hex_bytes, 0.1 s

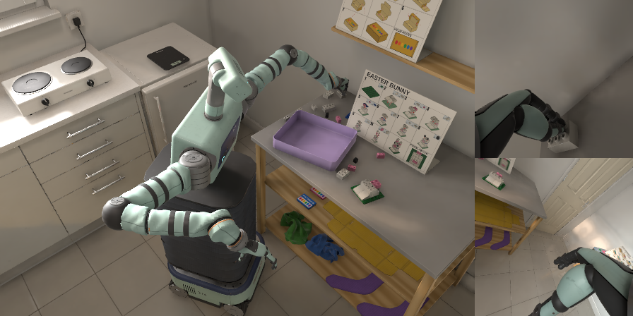R 8 1085 667, 0 100 0, 98 0 -19, 81, tips 13 -10 103, 18 89 104, 3 90 105. L 493 1265 1769, 20 95 24, -62 31 -72, 0, tips 12 -35 104, 18 -42 105, 3 -41 105. Base. Camera 1298, -3 70 72, 100 5 0

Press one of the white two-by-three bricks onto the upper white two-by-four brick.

8008008008008008000008008008008008008008008008008578557D9800800800FFF80C7D77E68008197F380D80D7F4800800800
